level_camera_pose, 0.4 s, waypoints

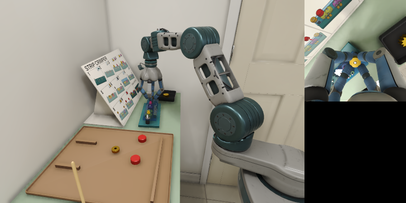R -6 371 824, 0 100 0, 99 0 -14, 23, tips 0 -21 156, 21 0 156, 0 21 156, -22 0 156. Base. Camera 1232, 0 44 90, 100 0 0
R498593456500600500599500486023t500500500i500500500m500500500r500500500 B500500500

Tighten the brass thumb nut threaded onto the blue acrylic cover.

R498593456500600500585500553027t500497500i503500500m500502500r498500500
